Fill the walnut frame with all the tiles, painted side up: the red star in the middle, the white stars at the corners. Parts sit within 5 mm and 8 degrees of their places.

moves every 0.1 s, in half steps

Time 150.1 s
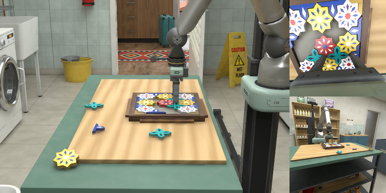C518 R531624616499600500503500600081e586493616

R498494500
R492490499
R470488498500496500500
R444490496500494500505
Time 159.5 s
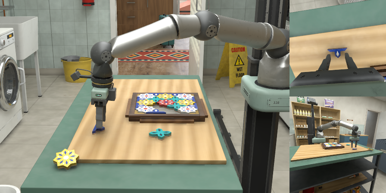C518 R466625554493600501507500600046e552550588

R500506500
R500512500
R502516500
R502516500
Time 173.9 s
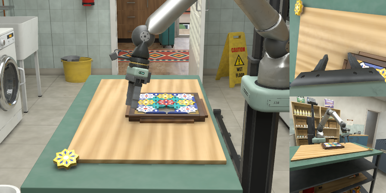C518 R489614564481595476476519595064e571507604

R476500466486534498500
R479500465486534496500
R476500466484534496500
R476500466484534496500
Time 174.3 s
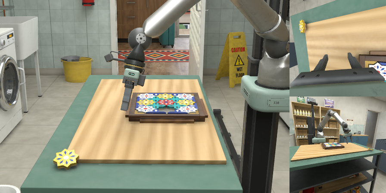C518 R484614556477593471503530595064e570511600

R478500467484534496500
R477500464484534496500
R476500466485534494500
R476500466483532494500
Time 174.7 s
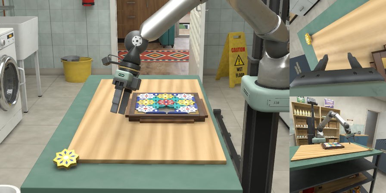C518 R479614548473591467529540587064e568515595

R477500464483532494500
R476500466483532494500
R477500464483532494500
R476500466481532491500
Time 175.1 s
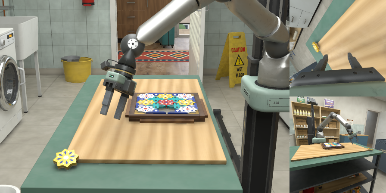C518 R474614540470587462551549571064e567519592

R477500464481532491500
R478500467481532491500
R478500467481530491500
R476500466481530491500
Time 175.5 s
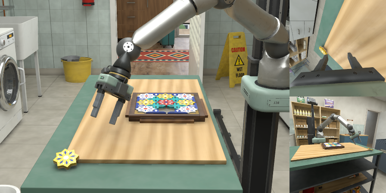C518 R469614533466584457570553548064e565524588

R477500464481530491500
R477500464479530491500
R476500466479530489500
R476500466479530489500
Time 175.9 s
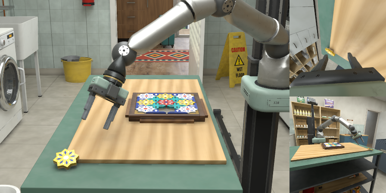C518 R464614525463580453583552522064e563530585

R477500464479530489500
R476500466479528489500
R478500467479528489500
R478500467477528489500
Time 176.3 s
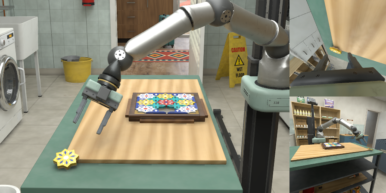C518 R459614518459576450589546498064e561538581

R477498464478528487500
R474500466478526487500
R476502466478526487500
R480506471476526486500
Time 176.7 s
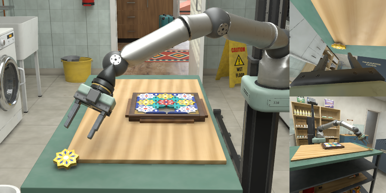C518 R454614510456571446590532469064e559547579

R484512473476526486500
R486518482480522487500
R491524489483518490500
R495520493489512494500
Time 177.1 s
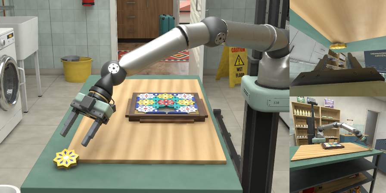C518 R451618506454568443586519453064e557554578

R498514498
R500508500
hold
hold
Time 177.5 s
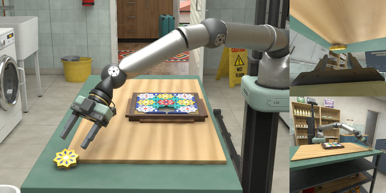C518 R451620506453567442585517451064e557555578

R493508491
R486516482
R484520482
R490514486498498500500
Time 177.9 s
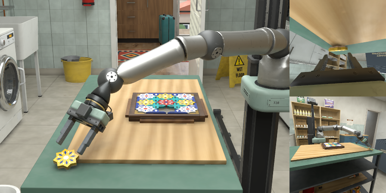C518 R449623503453567443585518451064e555565578

R495512493
R498510500500500500500
R499512504
R501520506
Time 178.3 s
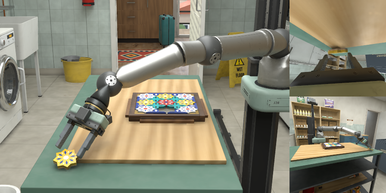C518 R448626503454567442586517451064e554570579

R501516506
R500506502
R500502502
hold
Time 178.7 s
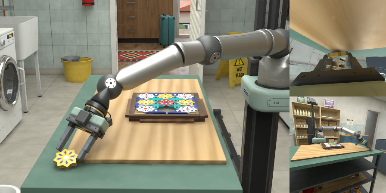C518 R448628503454567442586517451064e554570579

hold
R500500498500500500460
R500500500500500500460
R500500500500500500460
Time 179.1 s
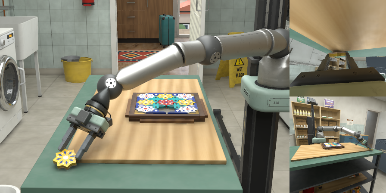C518 R448628503454567442586517451051e554569579

R500500500500500500490
R500500500500500500490
R500500500500500500490
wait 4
R502486502
R505474505498496498500
R520468517497488495500
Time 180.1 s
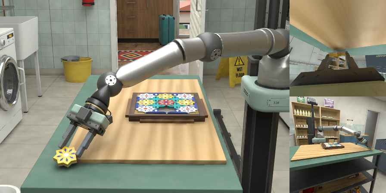C518 R449625504455567441586516452051e554566579

R534476531495482493500
R554480544493480493500
R567492554491478493500
R573496555491476493500
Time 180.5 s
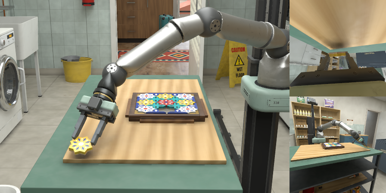C518 R458621511465566433592511463051e553545588

R573498555491476493500
R573500557489478492500
R569500556489478494500
R562504551488478496500
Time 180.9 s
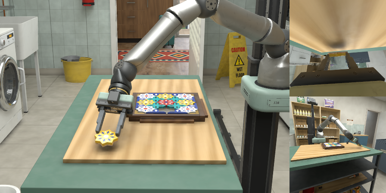C518 R476621525482560422598504480051e553532602

R554508544488478496500
R538514534489482494500
R523516521490486497500
R512516512494492497500
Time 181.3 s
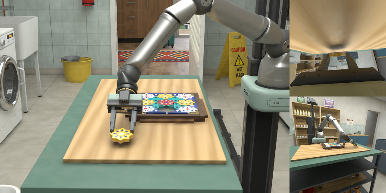C518 R484623532494555417600500493051e550532610

R503508506496496499500
R500504500498498500500
R500502500
hold
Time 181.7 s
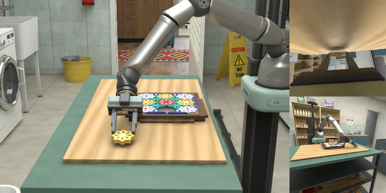C518 R485624533496553415600500496051e549533611

hold
hold
R500504500
R500510500
R500512500
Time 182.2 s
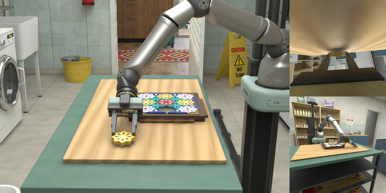C518 R485626533496553415600500496051e549534611

R500510500
R500508500
R500512500500500500514
hold
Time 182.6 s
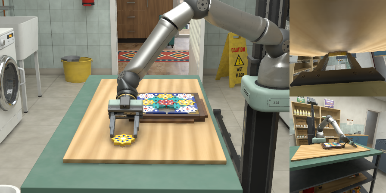C518 R485628533497552415600500496065e548535611

hold
hold
hold
hold
hold
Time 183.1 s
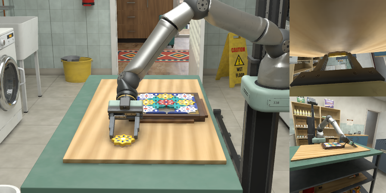C518 R485628533496553415600500496065e548536611

R500486500502500500500
R500474500506498503500
R500470498515494508500
R500476498524488514521
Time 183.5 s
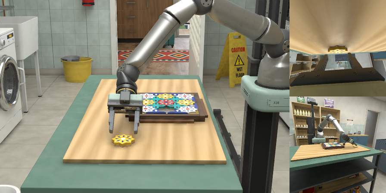C518 R485624533497557418600503498065e551531609

R500482498530486516500
R498490498532484517500
R499496496530484514500
R501500496530484514500
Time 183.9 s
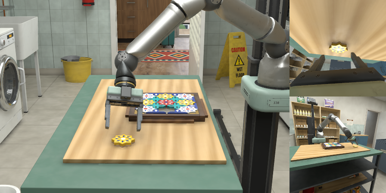C518 R485621532498576435598515514086e556527600

R501500496530482514500
R501500496531480512500
R498502498531480510500
R500502498529480510500
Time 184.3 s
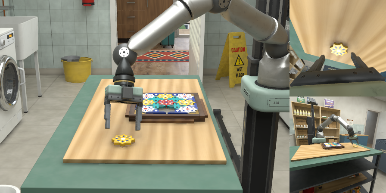C518 R485621532498589454593519533086e561528590

R501500496529480508500
R499500496531480506500
R501502496531478506500
R500502498530478504500
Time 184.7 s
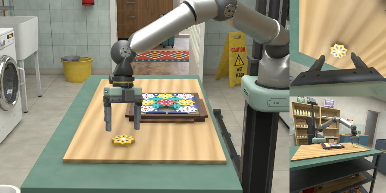C518 R485621531499597476585514551086e564533581

R500504498528478502500
R501510496528478502500
R500514498526480502500
R500518498520482501500
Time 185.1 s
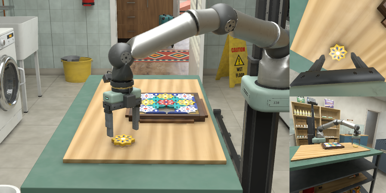C518 R485623530500600496575503566086e563543575

R498516500512490500500
R500510500506496501500
hold
R500500500500500500500
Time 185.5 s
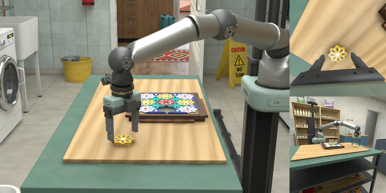C518 R485625531500600500573500569086e563548574

hold
hold
R500506500
R500514500
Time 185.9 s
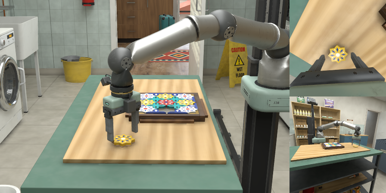C518 R485626531500600500573500569086e562548574

R500518500
R500516500
R500512500
R500506500
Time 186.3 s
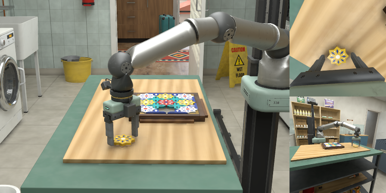C518 R485629531500600500573500568086e562550573

R500502500
R500500500500500500460
R500500500500500500460
R500500500500500500460
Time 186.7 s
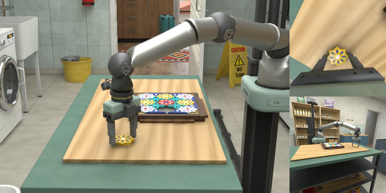C518 R485629531500600500573500568072e562550573

R500500500500500500490
R502498500500500500490
R502482502500500500490
R503462506
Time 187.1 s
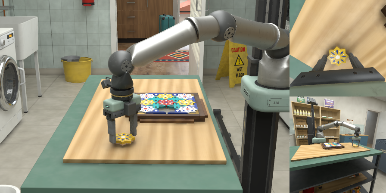C518 R485627531500600500573500568072e562549574

R517456525
R530462547
R543474569
R553486584
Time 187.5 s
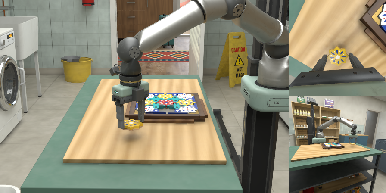C518 R493620543500600500573500569072e569531576

R558494591
R560498591
R558500591
R558500589
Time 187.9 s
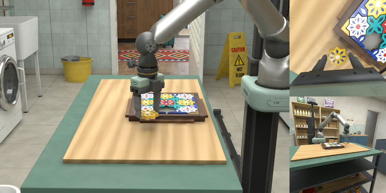C518 R504619561499600500573501569072e578513584

R558500589
R556500589
R551502580
R543504569
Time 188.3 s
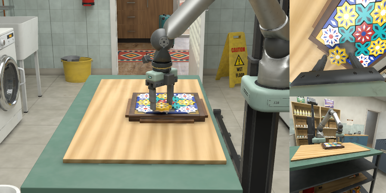C518 R517620582500600500573500569072e584503593

R529504551
R520506531
R510506514
R503504506
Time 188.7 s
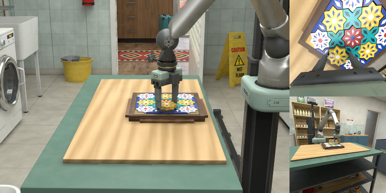C518 R521621588500600500573500569072e586500596

R500502502
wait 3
R500500500
R500504502
R500508502
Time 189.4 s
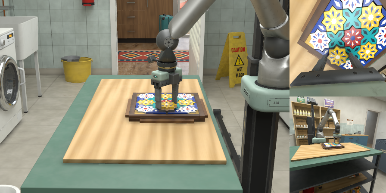C518 R521622588500600500573500568072e586500596

R500508500
R500506500
R500506500
R500506500
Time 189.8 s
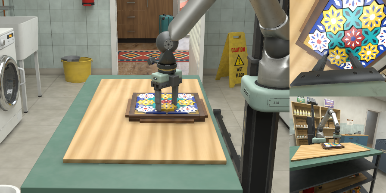C518 R521623588500600500573500568072e585501596

R500504500
R500502500502498500510
R500500500502498500509
R500500500500500500500
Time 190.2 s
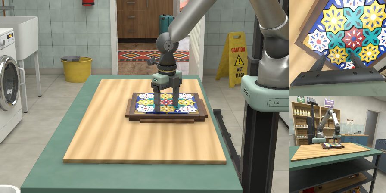C518 R521624588500600501572499569080e585501595

hold
hold
hold
R500486500
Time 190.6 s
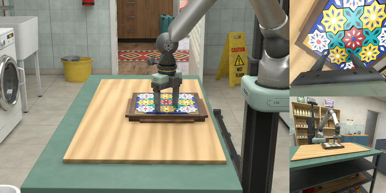C518 R521624588500600501572499569081e584501595

R500470502
R502458514
R502450529500500500529
R502436541
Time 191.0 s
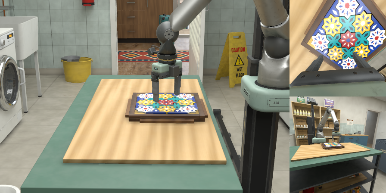C518 R521613593500600500572500569109e589497599

R504426547
R505422551
R505426549
R505442539
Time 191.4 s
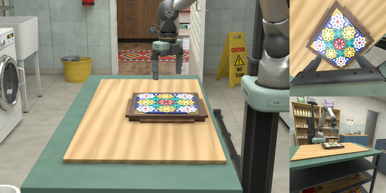C518 R522598602500600500572500569110e597489608

R502460527
R500480514
R499494504498500500500
hold
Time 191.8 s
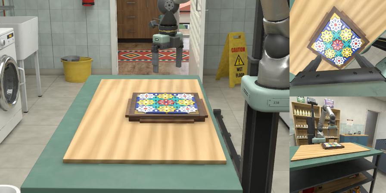C518 R522593606500600500573500569110e600487611

hold
hold
hold
hold
